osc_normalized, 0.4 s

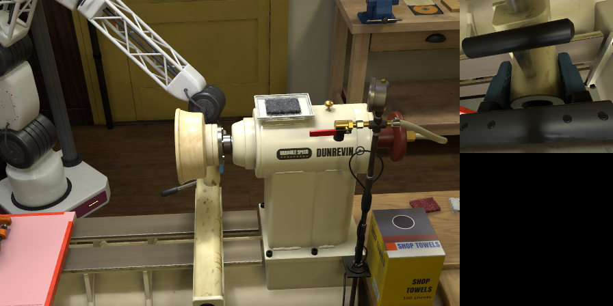R 690 219 1009, 18 -18 -97, 71 71 0, 50. Camera 1641 -670 1992, -57 58 -58, 73 68 -3

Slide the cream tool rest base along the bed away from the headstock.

[-0.330, -0.330, -0.001, 0.000, 0.000, 0.000, 0.17]
